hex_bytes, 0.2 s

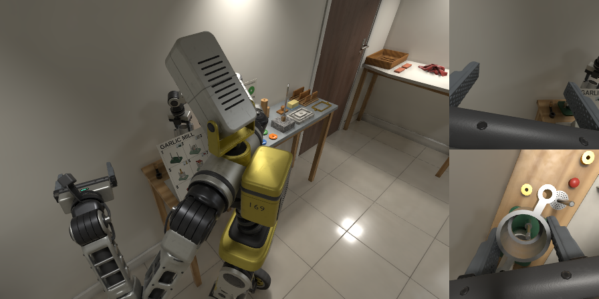R -243 719 1067, 6 98 21, 97 0 -25, 57. L -404 460 477, -47 7 88, 88 8 46, 110. Base. Camera 898, -2 63 78, 100 3 0

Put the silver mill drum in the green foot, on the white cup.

64971D7CE82184F7A691C800800800800800800000800800800
